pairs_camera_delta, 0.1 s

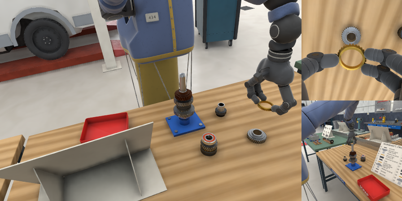R 400 17 715, 12 80 58, -40 -50 77, 40, tips 0 -34 159, 15 30 160, -15 28 160. Base. Camera 631, -13 -80 -58

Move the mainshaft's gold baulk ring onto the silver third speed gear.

position x=+5 y=+29 z=+19 rotation rx=-0.5 ry=+0.4 rz=-0.3 grip=-15 thumb thumb_x=+0 thumb_y=+10 thumb_z=-5 index index_x=+0 index_y=-6 index_z=-2 middle middle_x=+0 middle_y=-9 middle_z=-3 | base forward=+0 left=+0 turn_left=+0.0
